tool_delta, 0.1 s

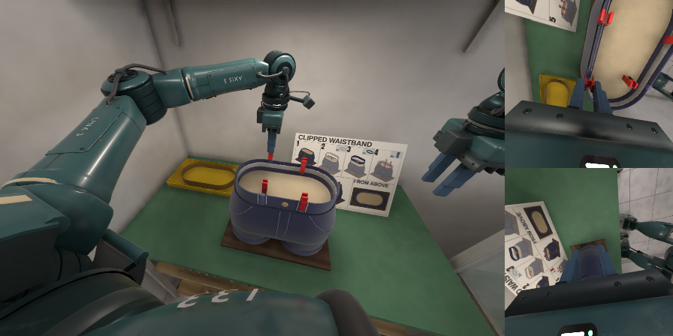R 388 253 251, -1 100 -1, -21 -1 -98, 32. L 58 279 436, 0 100 0, -22 0 -98, 16. Base. Head 25 40. Camera 610, 0 64 77, 100 0 0

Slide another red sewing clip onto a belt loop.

L500501508500500500484 B500500500 E499500
